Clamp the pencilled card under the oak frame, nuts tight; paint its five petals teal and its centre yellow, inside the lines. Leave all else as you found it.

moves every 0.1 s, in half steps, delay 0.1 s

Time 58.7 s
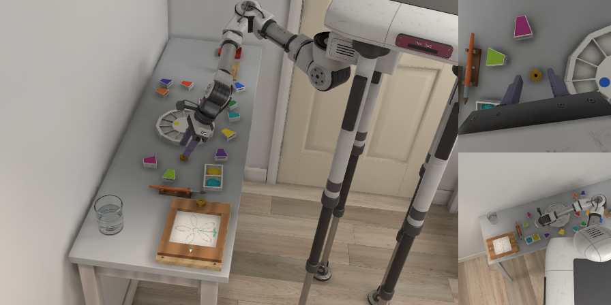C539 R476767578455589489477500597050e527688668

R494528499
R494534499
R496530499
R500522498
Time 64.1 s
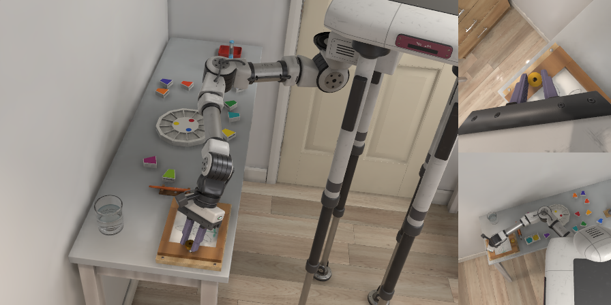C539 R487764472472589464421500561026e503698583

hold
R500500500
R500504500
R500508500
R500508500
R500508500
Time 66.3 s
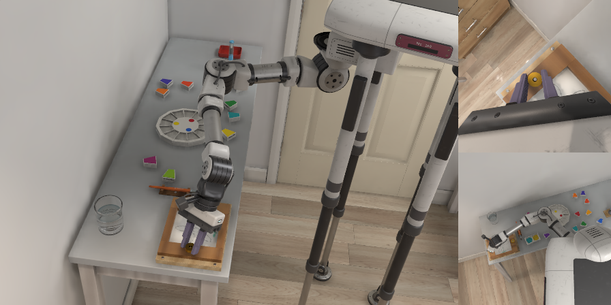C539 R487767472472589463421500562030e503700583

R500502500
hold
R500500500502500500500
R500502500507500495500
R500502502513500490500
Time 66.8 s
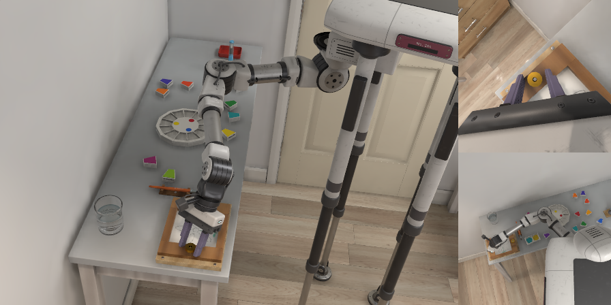C539 R487767472472589464421500562041e503700583

R500502502520500485500
R501502504524500483500
R502502502526500480500
R503502504526500480500
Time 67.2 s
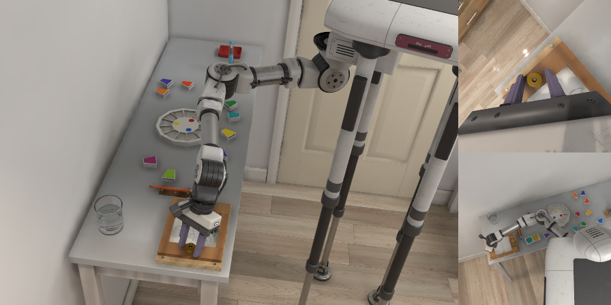C539 R488768472481595476421500561041e505700576

R503500504526500480500
R503500504524500483500
R502500502518500487500
R500500502513500490500
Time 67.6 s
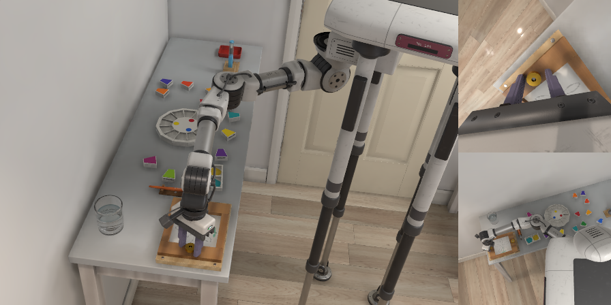C539 R488768473496600494421500561041e510702565

hold
R500500500
hold
R500500500
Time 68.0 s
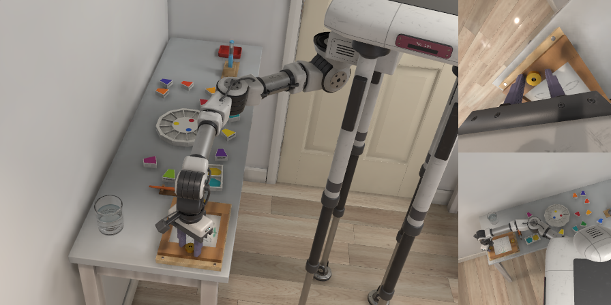C539 R488768473500600500421500561041e512702561

hold
hold
R500498500500488500500
R502496500500468500500
R502496500500436500500
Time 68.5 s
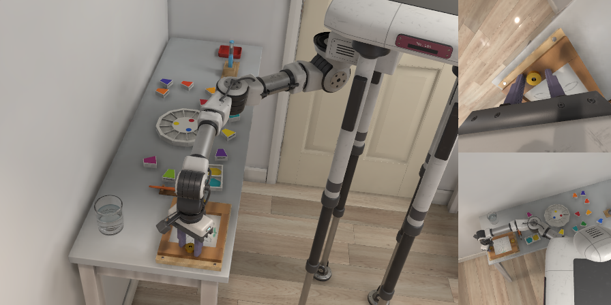C539 R489768473500600500417500556041e512702561

R500500500500408500500
R500502500502396500500
R500500500502394500500
R500500500500392498500
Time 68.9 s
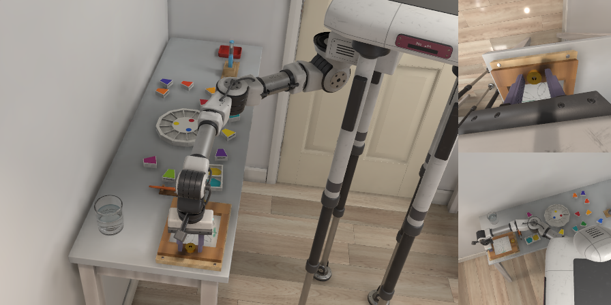C539 R489768473500600501400500492041e512702561

R500500500500392498500
R500500500500392500500
R500500500500392500500
R500500500500392500500
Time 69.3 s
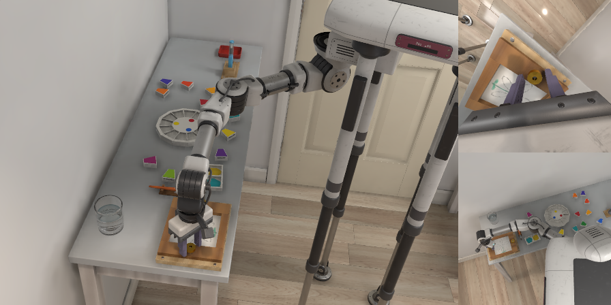C539 R489768473500600500436500423041e512703561

R500500500500392500500
R500500500502392500500
R500500500502394500500
R502500500500394498500
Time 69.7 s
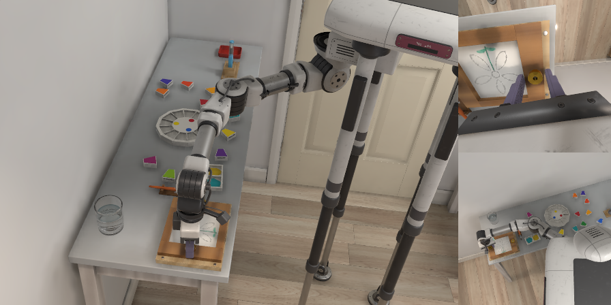C539 R489768473499600500510500401041e512703561

R500500500500392498460
R500500500502392500500
R500500500502406500500
R500500500500482500500
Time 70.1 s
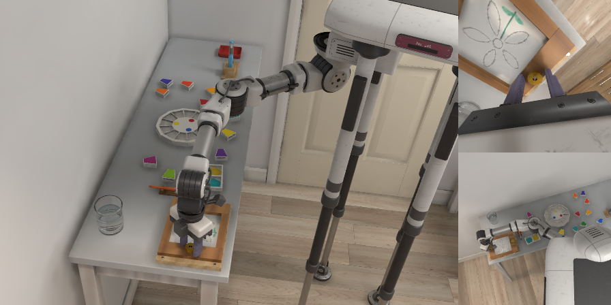C539 R489768473500600500577500437041e512704561

R500500500498562500500
R500500500500600500500
R498500500500608500500
R498500500500610502500
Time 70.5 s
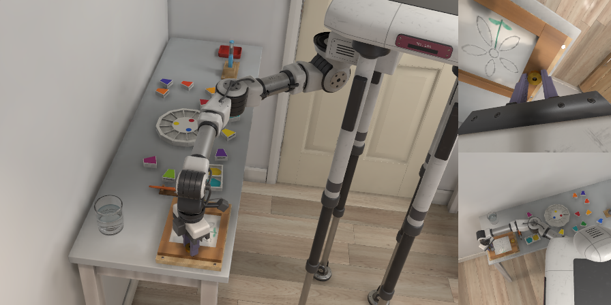C539 R489768473500600500545500411026e512704561

R498500500500610502500
R498500502500610502500
R498500502500610502500
R498500502500610500500
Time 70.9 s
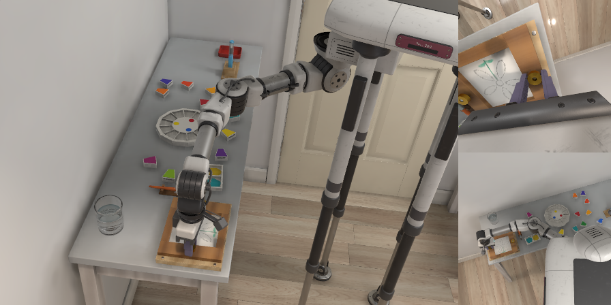C539 R489768473500600500466500406026e512703560

R498500502500610500500
R498500502500608502500
R498500502500608502500
R498500502500610502500
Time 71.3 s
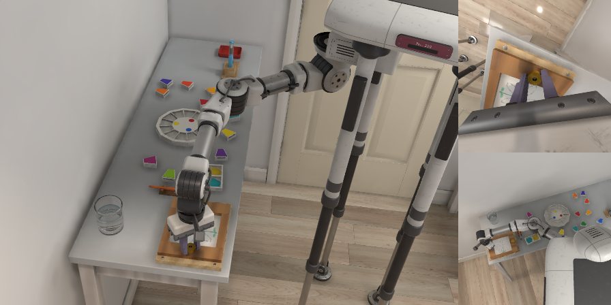C539 R489768473500600500409500459026e512703560

R498500502500610502500
R500500502500610502500
R500500502500610502500
R500500502500608502500
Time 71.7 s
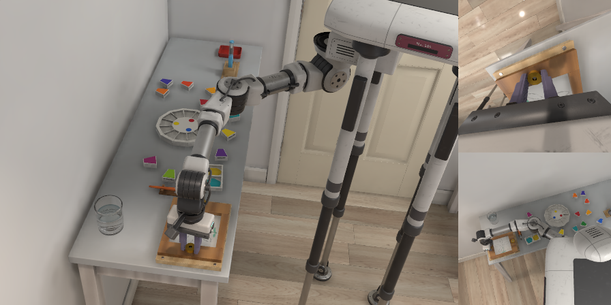C539 R489768473500600500408500538026e512702560

R500500502500608500500
R500500502500610500500
R500500502500610502500
R500500502500608502500
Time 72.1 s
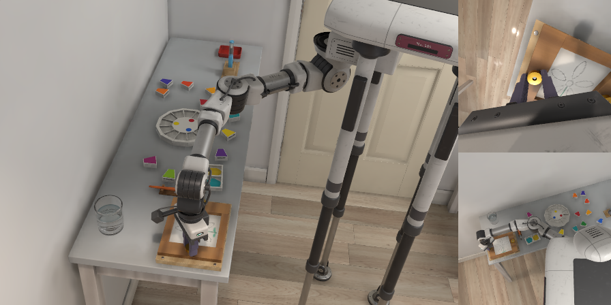C539 R489768473500600500464500593026e512701560

R500500502500608500500
R500500502500610500500
R500500502500610500500
R500500502500610500500
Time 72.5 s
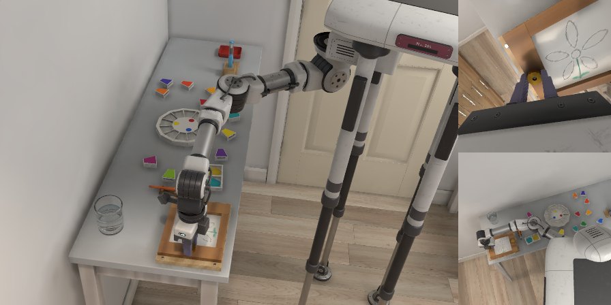C539 R489768473500600500542500591026e512700560

R500500502500610500500
R500500502500610500500
R500500502500602500500
R500500502500564500500
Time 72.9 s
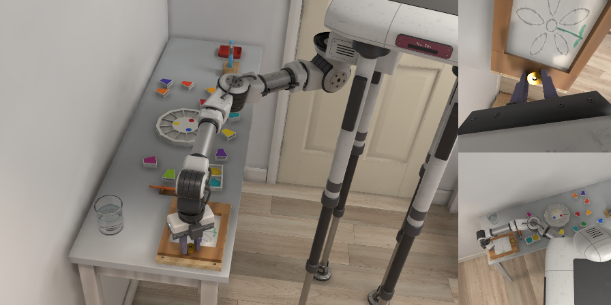C539 R489768473500600500595500532026e512699560

hold
R500500500500504500500
hold
hold
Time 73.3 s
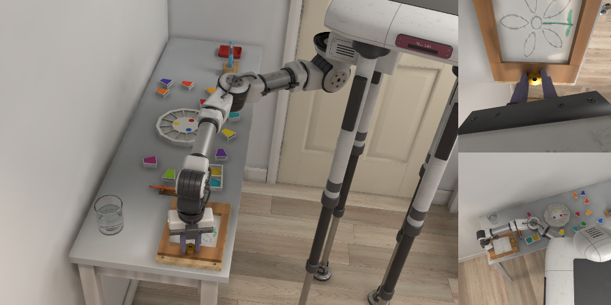C539 R489768473500600500599500514025e512699560

R500500500500496500516
R500500500500486500500
R500500500500450500500
R500500500500412500500
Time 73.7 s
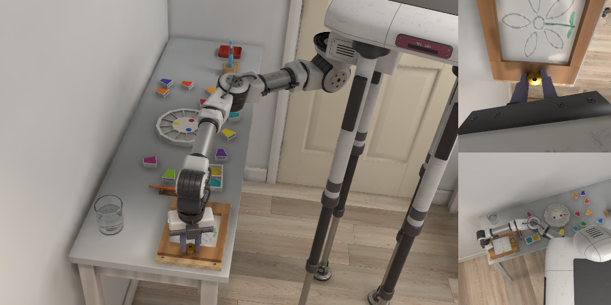C539 R489768473500600500597500522030e512699560

R500500500500394500500
R500500500500392500500
R500500500502392500500
R500500500502392500500
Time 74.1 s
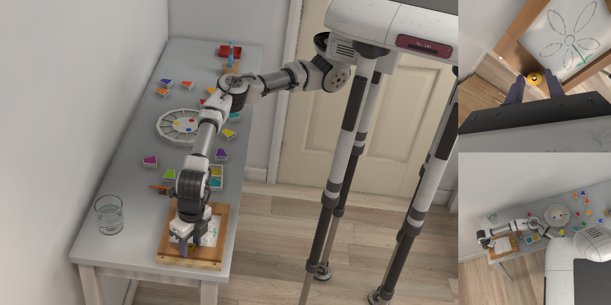C539 R489768473500600500555500584041e512700561

R500500500500392500500
R500500500500392500500
R500500500500390500500
R500500498500390498500
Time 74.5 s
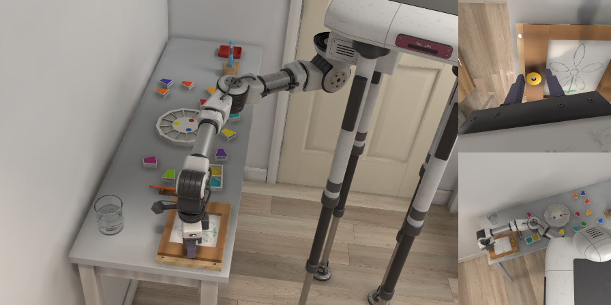C539 R489768473500600500478500598041e512701561

R500500500500392498500
R500500500500392500500
R500500500500392500500
R500500500502392500500
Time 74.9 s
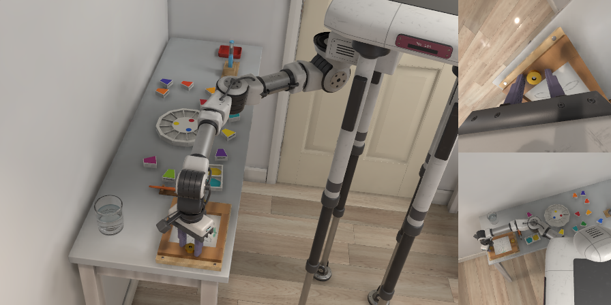C539 R489768473500600500414500551041e512702561

R500500500502392500500
R500500500500392500500
R500500500500392498500
R500500500500392498500
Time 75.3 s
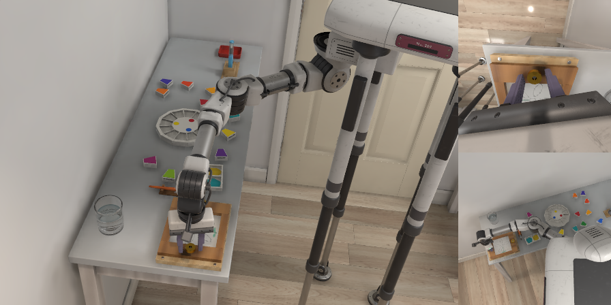C539 R489768473500600500403500474041e512702561

R500500500500390500500
R500500500500390500500
R500500500500392500500
R500500500502392500500
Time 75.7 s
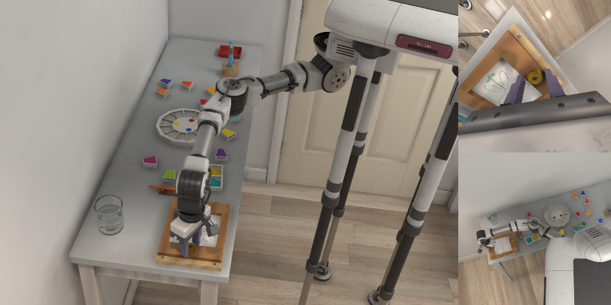C539 R489768473500600500452500412041e512703561

R500500500502392500500
R502500498500392498500
R500500500500392498500
R498500500500392500460
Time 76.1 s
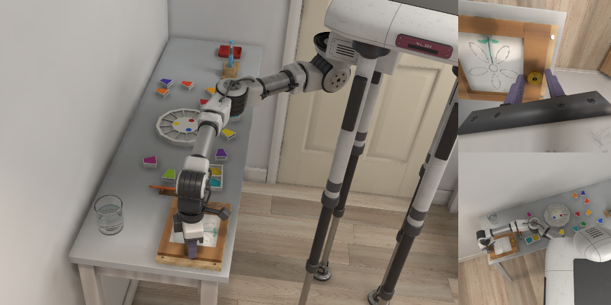C539 R489768473500600500529500404041e512703561

R500500500500392500500
R500500500502406500500
R500500500502480500500
R500500502500560500500
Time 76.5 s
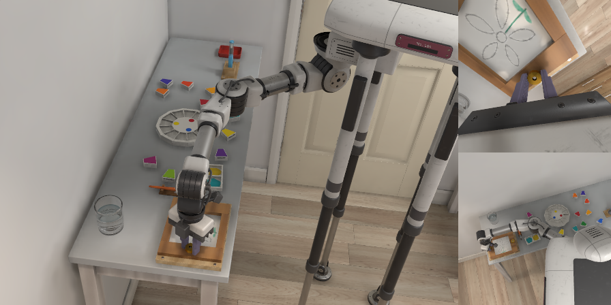C539 R489768473500600500583500445025e512704561

R500500502500602502500
R500500502500610502500
R500500502500610500500
R500500502500610500500
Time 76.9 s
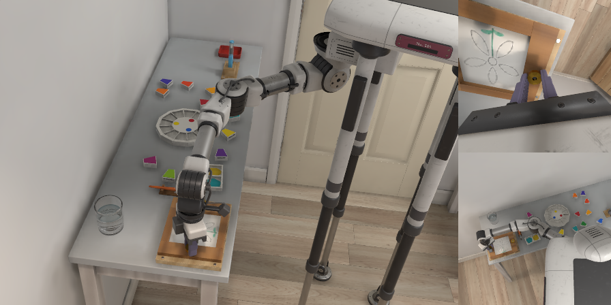C539 R489768473500600500526500403025e512703561

R500500502500610502500
R500500502500610502500
R500500502500610502500
R500500502500608502500
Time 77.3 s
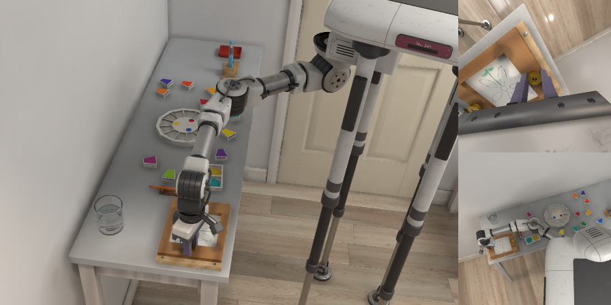C539 R489768473500600500448500415025e512703560

R498500502500608502500
R498500502500610502500
R500500502500610502500
R500500502500610502500
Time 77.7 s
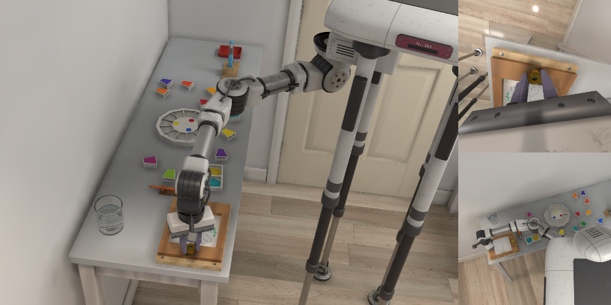C539 R489768473501600500402501478025e512703560

R500500502500610502500
R500500502500610502500
R500500502500610502500
R500500502500608502500
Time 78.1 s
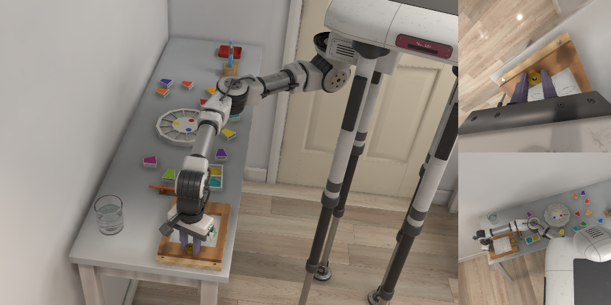C539 R489768473501600500417501556025e512702560

R500500502502608502500
R500500502502610502500
R500500502502610502500
R500500502502610502500
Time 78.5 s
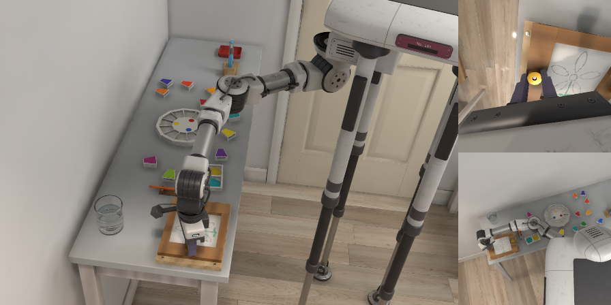C539 R489768473500600499483501599025e512701561

R500500502502610502500
R500500502502608502500
R500500502500608502500
R500502502500610500500
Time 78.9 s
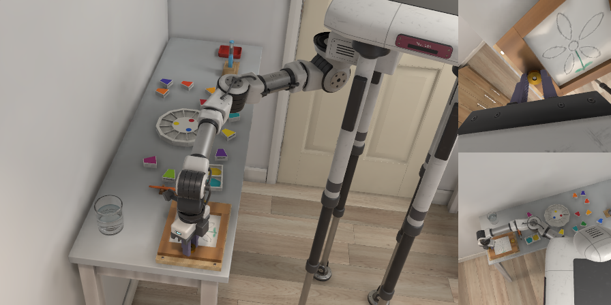C539 R489768473500600500559500581025e512700560

R500500502500610500500
R500500502500602500500
R500500502500564500500
R500500502500524500500
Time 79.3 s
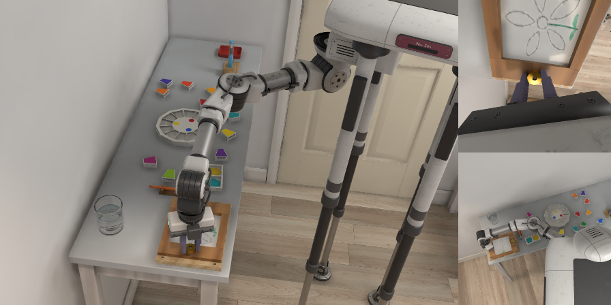C539 R489768473500600500598500519025e512699560

hold
hold
R500500500500500500500
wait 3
R500500502500494500516
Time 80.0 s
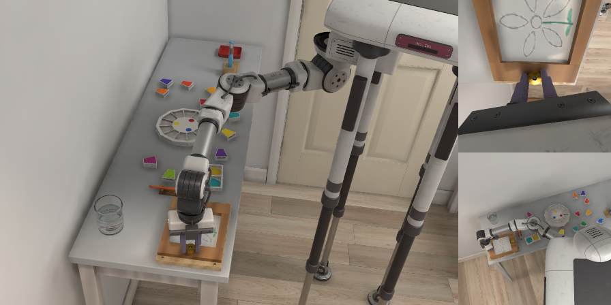C539 R489768473500600500599500514025e513699560

R498500502500484500500
R498500502500450500500
R500500502500414500500
R502500500500396500500
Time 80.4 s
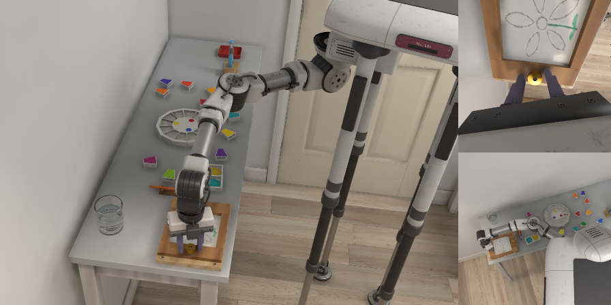C539 R489768473500600500595500530041e512699560

R500500500500392500500
R500500500502390500500
R500500500502390500500
R500500498500392500500
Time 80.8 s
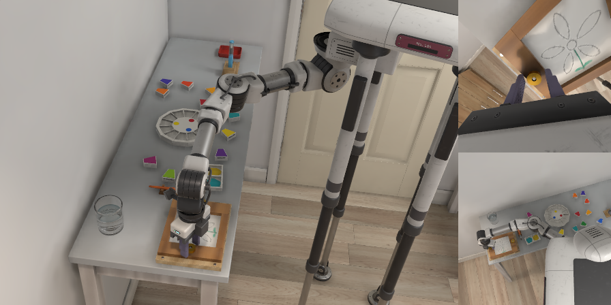C539 R489768474500600500546500589041e512700561

R500500500500392500500
R500500500500392498500
R500500500500392498500
R500500500500392500500
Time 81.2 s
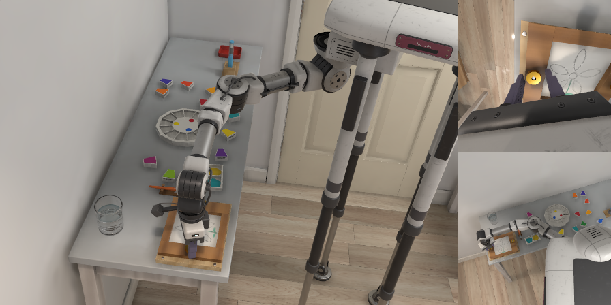C539 R489768473500600500468500595041e512701561

R500500500500392500500
R500500500500392500500
R500500500500392500500
R500500500502390500500
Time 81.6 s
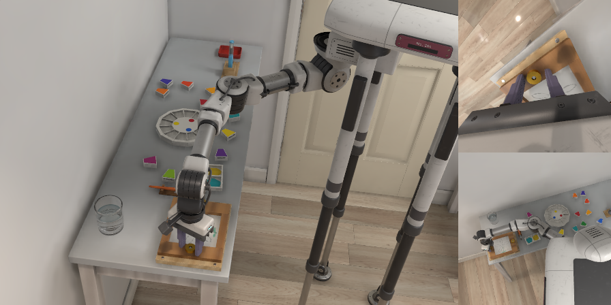C539 R489768473500600500410500543041e512702561

R500500498502390500500
R502500498500392498500
R500500500500392498500
R500500502500392500500
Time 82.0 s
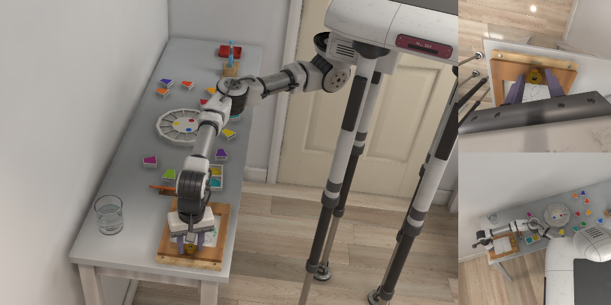C539 R489768473500600500407500464041e512702561

R500500500500392500500
R500500500500392500500
R500500500502392500500
R500500500502392500500
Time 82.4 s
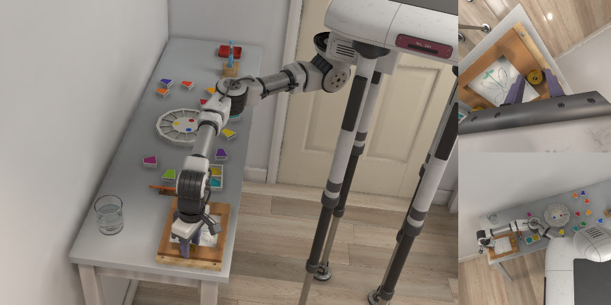C539 R489768473500600500461500408041e512703561

R500500498500392500500
R500500500500392498500
R500500500502390498460
R500500500500390500500
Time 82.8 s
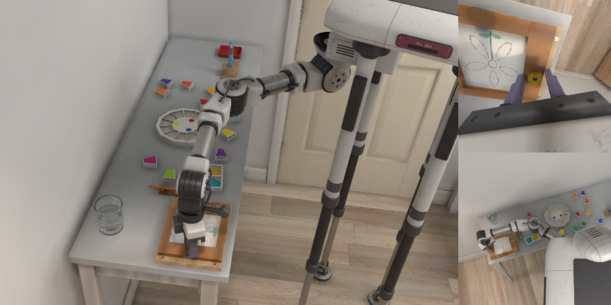C539 R489768473500600500538500408041e512704561

R500500500500406500500
R500500500500482500500
R500500500500562500500
R500500500500602500500
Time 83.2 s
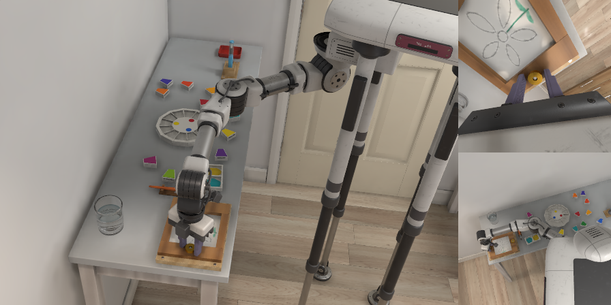C539 R489768473500600500580500441030e512704561

R498500500500610500500
R498500500500608502500
R498500502500608502500
R498500502500610500500
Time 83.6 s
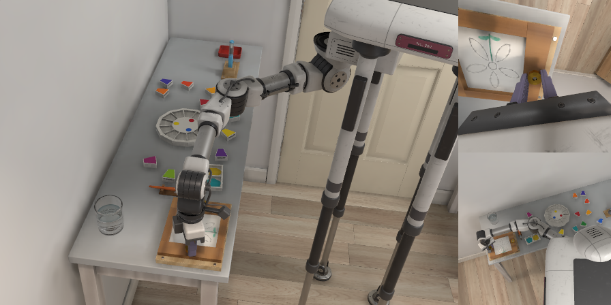C539 R489768473500600500516500401025e512703561

R498500502500610500500
R498500502500610502500
R498500502500610502500
R498500502500610502500
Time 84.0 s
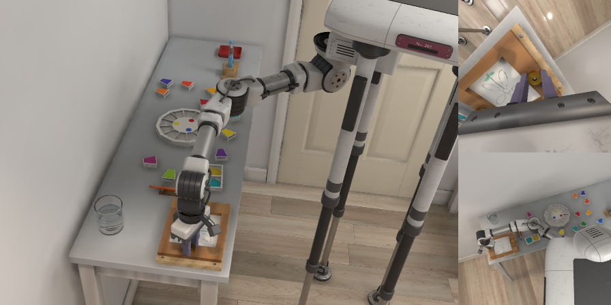C539 R489768473500600500440500420025e512703560

R498500502500608502500
R498500502500608502500
R499500504500610502500
R499500504500610502500
